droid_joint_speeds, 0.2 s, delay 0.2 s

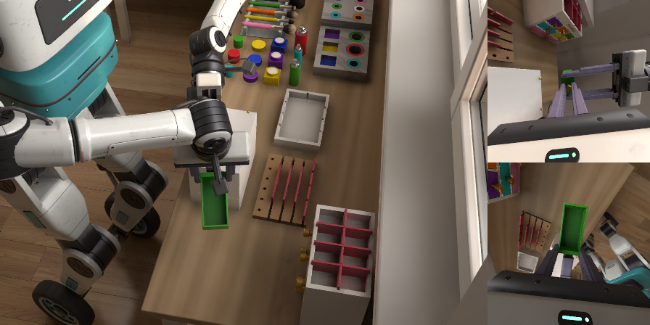R joints 103 31 -108 80 -56 75 102, 492 -105 180, -18 32 -93, -87 -50 0, 49. L joints 65 36 -84 116 -145 32 127, 482 -88 187, 45 -79 -43, 21 -37 91, 15. Torso joints 345. Base. Camera 871 -745 1090, -28 58 -76, 90 44 0

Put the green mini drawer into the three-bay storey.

[0.00, 0.00, 0.00, 0.00, 0.00, 0.00, 0.00, 0.69, -0.02, 0.02, 0.02, 0.03, -0.03, 0.03, 0.02, 1.00, 0.001, 0.000, 0.000, 0.00]
